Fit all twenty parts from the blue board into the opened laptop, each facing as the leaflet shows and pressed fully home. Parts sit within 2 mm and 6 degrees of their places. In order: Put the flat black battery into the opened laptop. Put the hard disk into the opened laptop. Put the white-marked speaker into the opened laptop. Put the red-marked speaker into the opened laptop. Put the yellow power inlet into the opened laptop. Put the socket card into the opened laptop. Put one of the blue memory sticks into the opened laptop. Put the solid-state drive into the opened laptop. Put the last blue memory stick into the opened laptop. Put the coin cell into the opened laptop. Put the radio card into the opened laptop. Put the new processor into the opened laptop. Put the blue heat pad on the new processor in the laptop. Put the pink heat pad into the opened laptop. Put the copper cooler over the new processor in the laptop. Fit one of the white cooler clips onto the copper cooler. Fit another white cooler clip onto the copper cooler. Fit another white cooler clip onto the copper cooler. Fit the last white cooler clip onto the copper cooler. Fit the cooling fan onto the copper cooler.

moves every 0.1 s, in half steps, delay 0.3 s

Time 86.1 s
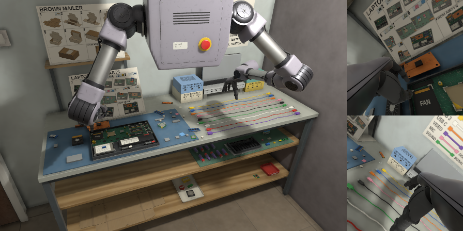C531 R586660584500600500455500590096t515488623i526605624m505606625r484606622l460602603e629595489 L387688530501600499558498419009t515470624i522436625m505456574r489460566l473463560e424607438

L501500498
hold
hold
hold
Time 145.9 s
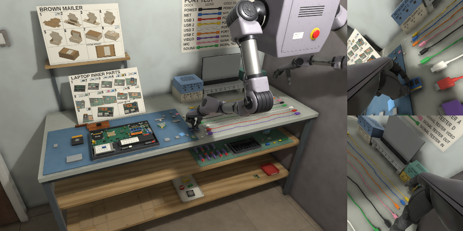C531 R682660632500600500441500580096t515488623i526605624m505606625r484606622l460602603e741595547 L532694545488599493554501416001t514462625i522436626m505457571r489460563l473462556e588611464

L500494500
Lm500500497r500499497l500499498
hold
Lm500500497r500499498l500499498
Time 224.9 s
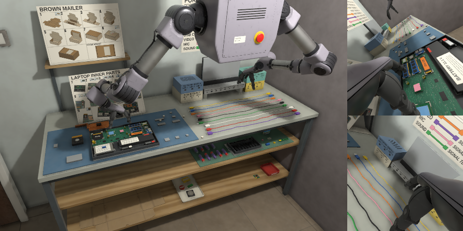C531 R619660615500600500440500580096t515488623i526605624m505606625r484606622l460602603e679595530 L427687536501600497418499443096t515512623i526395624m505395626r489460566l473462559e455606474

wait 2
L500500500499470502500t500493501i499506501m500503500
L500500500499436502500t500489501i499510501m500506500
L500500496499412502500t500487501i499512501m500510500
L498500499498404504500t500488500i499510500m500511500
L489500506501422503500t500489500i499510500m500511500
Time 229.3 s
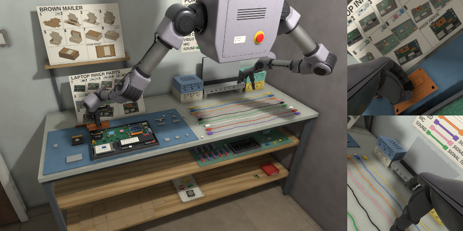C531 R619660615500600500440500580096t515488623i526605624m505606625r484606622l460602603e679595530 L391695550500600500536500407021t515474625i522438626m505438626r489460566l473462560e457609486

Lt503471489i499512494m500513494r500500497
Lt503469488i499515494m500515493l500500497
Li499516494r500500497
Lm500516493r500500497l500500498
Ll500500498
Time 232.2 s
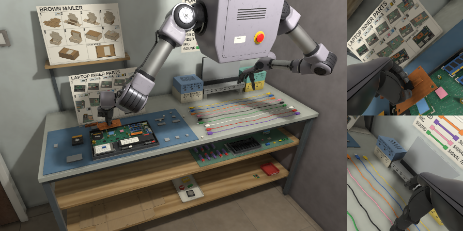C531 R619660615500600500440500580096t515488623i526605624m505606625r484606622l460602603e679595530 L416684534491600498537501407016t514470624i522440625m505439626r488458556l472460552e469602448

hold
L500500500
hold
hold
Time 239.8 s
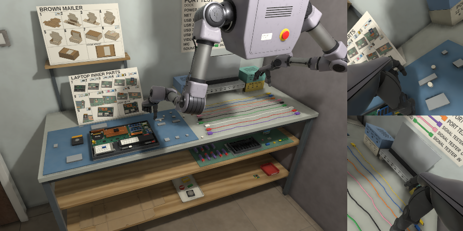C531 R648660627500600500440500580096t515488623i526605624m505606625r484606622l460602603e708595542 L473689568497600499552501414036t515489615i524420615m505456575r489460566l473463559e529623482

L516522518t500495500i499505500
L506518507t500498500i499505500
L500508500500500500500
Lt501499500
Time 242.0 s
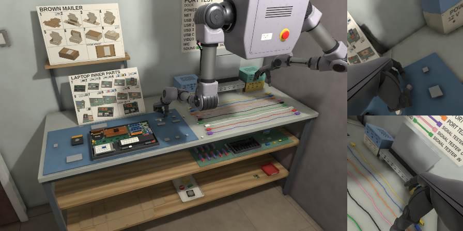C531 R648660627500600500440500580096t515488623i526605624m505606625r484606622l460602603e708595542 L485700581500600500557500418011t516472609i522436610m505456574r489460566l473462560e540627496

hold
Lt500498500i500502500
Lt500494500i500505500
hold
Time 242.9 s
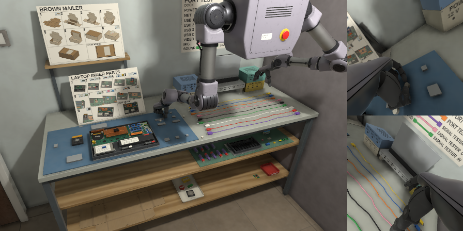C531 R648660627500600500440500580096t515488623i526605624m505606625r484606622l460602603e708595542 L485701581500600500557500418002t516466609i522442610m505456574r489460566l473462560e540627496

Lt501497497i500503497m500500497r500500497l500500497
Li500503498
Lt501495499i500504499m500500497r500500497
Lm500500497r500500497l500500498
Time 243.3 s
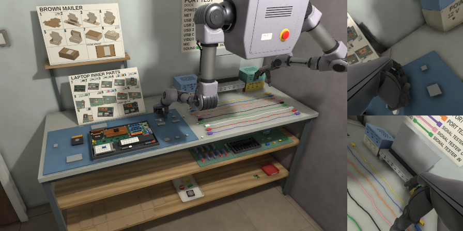C531 R648660627500600500440500580096t515488623i526605624m505606625r484606622l460602603e708595542 L485701581500600500557500418001t515466608i522444609m505456573r489460565l473462559e540627496

Lm500500497r500500497l500500498
Lt501496498m500500497r500500497l500500498
Lm500500497r500500497l500500498
hold
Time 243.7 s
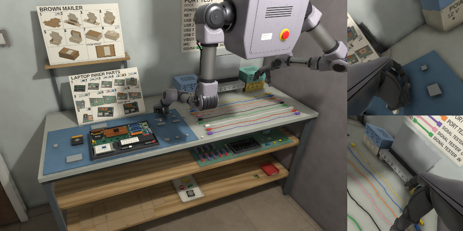C531 R648660627500600500440500580096t515488623i526605624m505606625r484606622l460602603e708595542 L485701581500600500557500418001t515466609i522444609m505456569r489460561l473462556e540627496

Lt501495498m500500497r500499498l500499498
hold
L500498500
L500496500
L500484500m500499500r500499499l500499499
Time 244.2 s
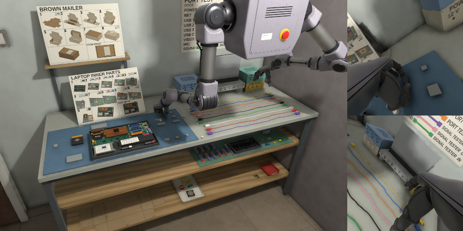C531 R648660627500600500440500580096t515488623i526605624m505606625r484606622l460602603e708595542 L485701581500600500557500418001t515466608i522444609m505456565r488459558l473462553e540627496

L499474502
L499464502
L500458500
L501464498
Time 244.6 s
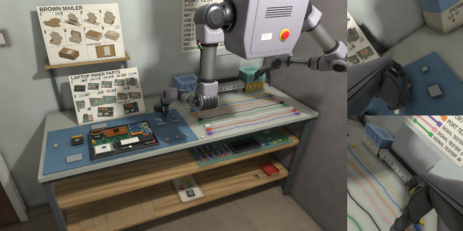C531 R648660627500600500440500580096t515488623i526605624m505606625r484606622l460602603e708595542 L485698581500600500557500418001t515466608i522444610m505456564r488458557l472461552e540626495

L502476501
L501488503
L500496500
hold
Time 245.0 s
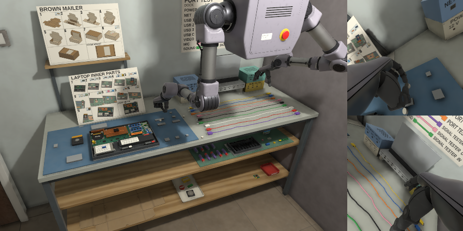C531 R648660627500600500440500580096t515488623i526605624m505606625r484606622l460602603e708595542 L485690581500600500557500418002t515466608i522444610m505455565r488458557l472461552e541626493

hold
L486500492
L468500478
L442498458
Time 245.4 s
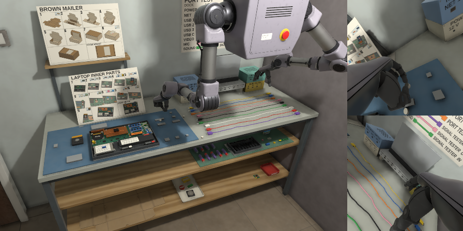C531 R648660627500600500440500580096t515488623i526605624m505606625r484606622l460602603e708595542 L485690581500600500557500418002t515466608i522444610m505455565r488458557l472461552e540626493

L422500443
L410500435
L406500434
L410500435501500498500
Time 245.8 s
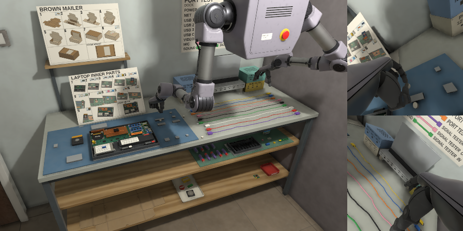C531 R648660627500600500440500580096t515488623i526605624m505606625r484606622l460602603e708595542 L474690573500600500557500418002t515466608i522444610m505455565r488458557l472461552e529624485

L408500435
L407500432
L408500435
L412500436
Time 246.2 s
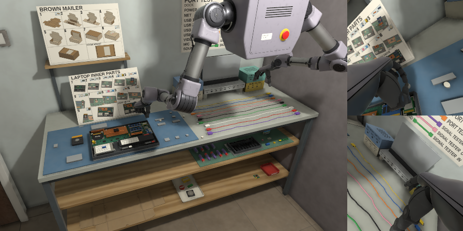C531 R648660627500600500440500580096t515488623i526605624m505606625r484606622l460602603e708595542 L454690559501600500557500418002t515466608i522444610m505455565r488458557l472461552e509616474

L419498441502500501500
L441500455
L463500474
L485502489
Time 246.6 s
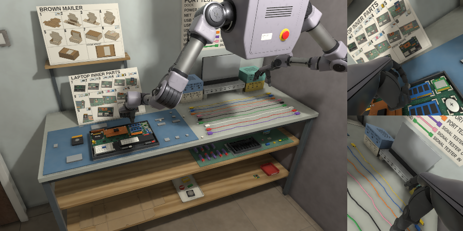C531 R648660627500600500440500580096t515488623i526605624m505606625r484606622l460602603e708595542 L435690545501600501557500418001t515466608i522444610m505455565r488458557l472461552e495606468

L494500498
hold
hold
hold
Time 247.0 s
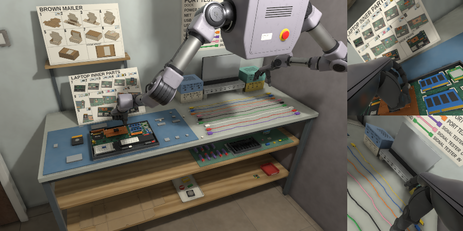C531 R648660627500600500440500580096t515488623i526605624m505606625r484606622l460602603e708595542 L430690542501600501557500418001t515466608i522444610m505455565r488458557l472461552e492603468

hold
Lt501496499i500505497
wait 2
L500504500500498500500
L501510498
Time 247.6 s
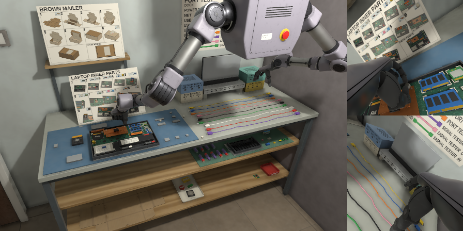C531 R648660627500600500440500580096t515488623i526605624m505606625r484606622l460602603e708595542 L430690542501600501557500418002t515466609i522445610m505455565r488458557l472461552e492603468

L503514499499498502500t501497498i500503498r500500501
L501514498499498502500m500500501l500500501
L500512500
L500510500t501496498
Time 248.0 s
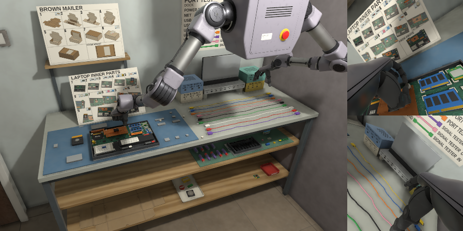C531 R648660627500600500440500580096t515488623i526605624m505606625r484606622l460602603e708595542 L431692542501600501558500419002t515467609i522445609m505455565r488458557l472461552e493605469

L500510500
L500510500
L500508500
hold
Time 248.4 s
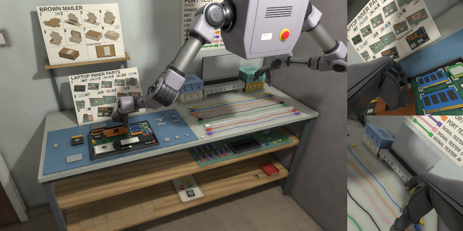C531 R648660627500600500440500580096t515488623i526605624m505606625r484606622l460602603e708595542 L431694541500600501559501419002t515467609i522445609m505455565r488458558l472461553e494606471

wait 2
L501502498
L501500498
L500496500
L500494500
L500492500
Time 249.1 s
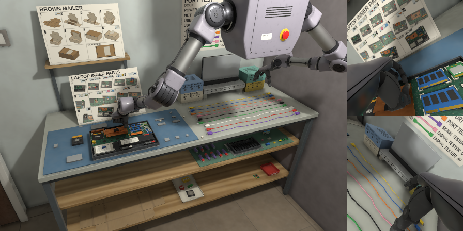C531 R648660627500600500440500580096t515488623i526605624m505606625r484606622l460602603e708595542 L430694542500600501559501419002t515467608i522445609m505455565r488458558l472461553e494606471

L500492500
Lr500501501
Lt500498500
Lt499500501i500499502m500501509r500502508l501502507
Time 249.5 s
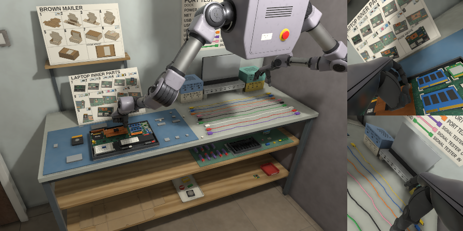C531 R648660627500600500440500580096t515488623i526605624m505606625r484606622l460602603e708595542 L431693541500600501559501419000t516464607i521447608m505455565r488458558l472461553e494606470

Lt500497501i500502502
Lt500496501i500503502
hold
Lt500498500i500501500
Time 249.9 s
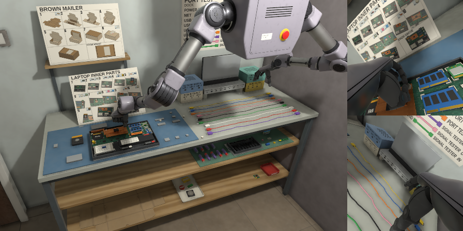C531 R648660627500600500440500580096t515488623i526605624m505606625r484606622l460602603e708595542 L431693541500600501559501419000t516462608i521447609m505457572r489460564l473463558e494606470

Lt500497498i500504497m500500499r500500499l500500499
L502498501m500500497r500500498l500500498
L507494503500502500500t500500499i500500499m500500498
L516492509500506500500t500507500i501492500m500500501r500500501l500499500
L537492520500514500500t500511502i501487501l500500501
L563492531500522500500t500510501i501488500
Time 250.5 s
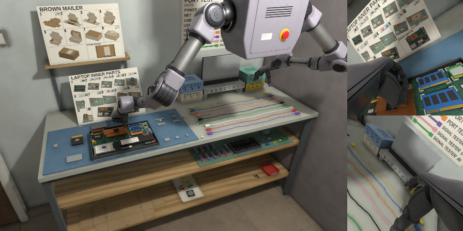C531 R648660627500600500440500580096t515488623i526605624m505606625r484606622l460602603e708595542 L431693542500600501559501419000t515460608i521450609m505456572r489460564l473463558e494605469

L582496542500528500500
L589498547500532500500t500503499
L594500549498534499500
L596500550498534499500
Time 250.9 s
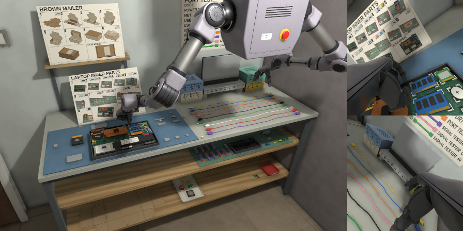C531 R648660627500600500440500580096t515488623i526605624m505606625r484606622l460602603e708595542 L441691547500600501548501412008t515470609i522437610m505456574r489460566l473463559e498607468

L594500549501534498500
L594500549501534498500
L592500548500534500500
L596498550500534500500
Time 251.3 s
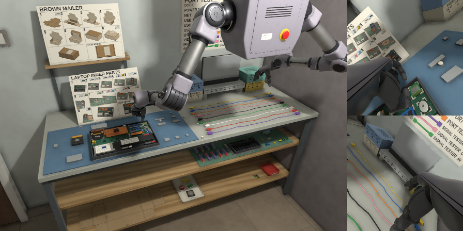C531 R648660627500600500440500580096t515488623i526605624m505606625r484606622l460602603e708595542 L461691557500600500526500403011t515472608i522436609m505456574r489460566l473463559e508613470

L594500549501534498500
L592500548499534497500
L594500551499534497500
L594500551500534500500
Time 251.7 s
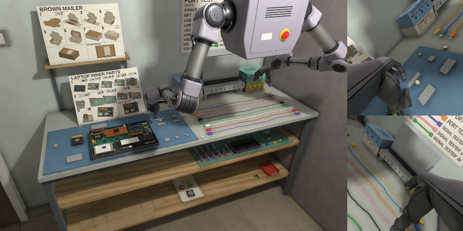C531 R648660627500600500440500580096t515488623i526605624m505606625r484606622l460602603e708595542 L481691567499600500501500400011t515472608i522436609m505456574r489460566l473463559e520620477

L591500547500532500500
L588502544499532497500
L569510536499526497500
L546518524500516500500
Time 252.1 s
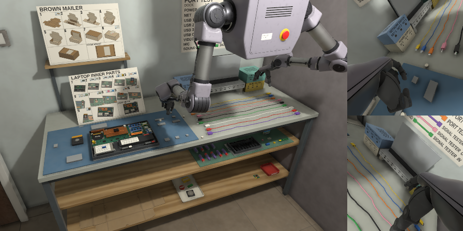C531 R648660627500600500440500580096t515488623i526605624m505606625r484606622l460602603e708595542 L501691578499600500476500403011t515472608i522436609m505456574r489460566l473463559e535625489

L523520512500508500500
L509518504
hold
hold
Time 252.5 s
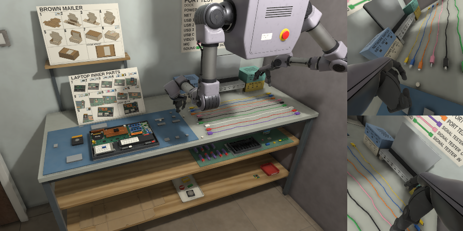C531 R648660627500600500440500580096t515488623i526605624m505606625r484606622l460602603e708595542 L514693585500600500460500408011t515472608i522436609m505456574r489460566l473463559e543627497

hold
hold
hold
hold
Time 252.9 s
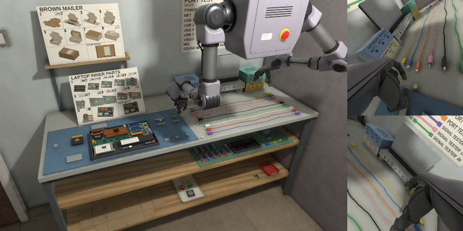C531 R648660627500600500440500580096t515488623i526605624m505606625r484606622l460602603e708595542 L515695585500600500460500409011t515472608i522436609m505456574r489460566l473463559e543627498

hold
L505508498
L511516496
L513524495
L513526495
L508522497
L503518497
L500512500
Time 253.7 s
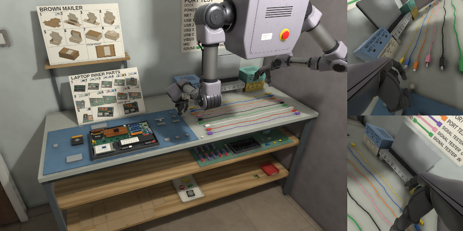C531 R648660627500600500440500580096t515488623i526605624m505606625r484606622l460602603e708595542 L517699584500600500460500409011t515472608i522436609m505456574r489460566l473463559e544627498

L500508500
hold
hold
Lt500497500i500501500
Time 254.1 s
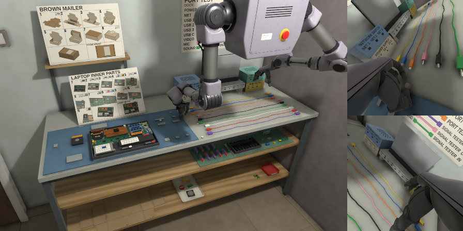C531 R648660627500600500440500580096t515488623i526605624m505606625r484606622l460602603e708595542 L517702584500600500460500409011t515472608i522436609m505456574r489460566l473463559e544627498

Lt500494500i499505500
hold
Li499505500
Li499505500
Lt500499500i499505500
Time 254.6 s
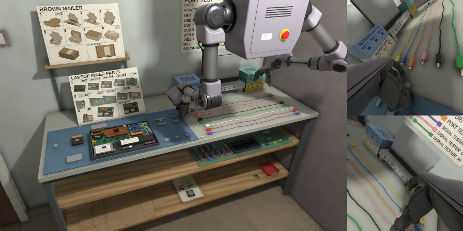C531 R648660627500600500440500580096t515488623i526605624m505606625r484606622l460602603e708595542 L517703584500600500460500409006t515468608i522439609m505456574r489460566l473463559e544627498

Lt500498500i499505500
Lt501500499i500501499
Lt501497498i500502498m500500497r500500497l500500498
hold
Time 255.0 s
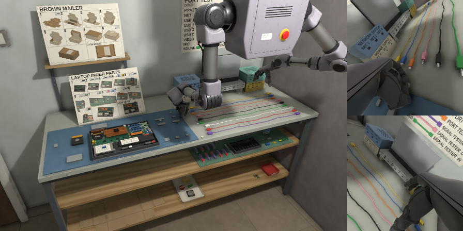C531 R648660627500600500440500580096t515488623i526605624m505606625r484606622l460602603e708595542 L517702584500600500460500409001t515466609i522444610m505456574r489460566l473463559e544627498

Lt501495498i500504498m500500497r500500497l500500497
Lm500500497r500500497
Lm500500497l500500498
Lm500500497r500500497l500500498
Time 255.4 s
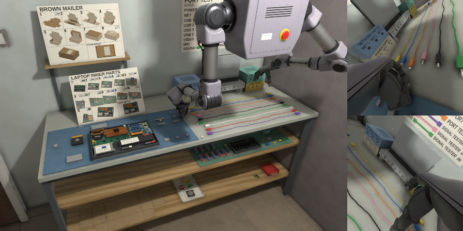C531 R648660627500600500440500580096t515488623i526605624m505606625r484606622l460602603e708595542 L517703584500600500460500409001t515466608i522444609m505456572r489460563l473463557e544627498

hold
Lm500500497r500499498l500499498
hold
hold
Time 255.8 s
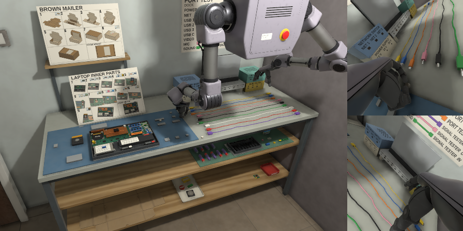C531 R648660627500600500440500580096t515488623i526605624m505606625r484606622l460602603e708595542 L517702584500600500460500409001t515466608i522444609m505456568r489460560l473463555e544627498

Lm500499498r500499499l500499499
hold
L500498500
L500492500
L499482502
L499470502
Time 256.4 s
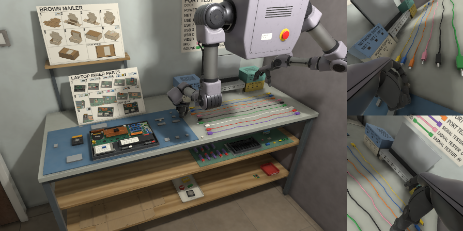C531 R648660627500600500440500580096t515488623i526605624m505606625r484606622l460602603e708595542 L517702584500600500460500409002t515466608i522444609m505455564r488458558l473461553e544627498

L500458500
L501454498
L500462500
L499472502
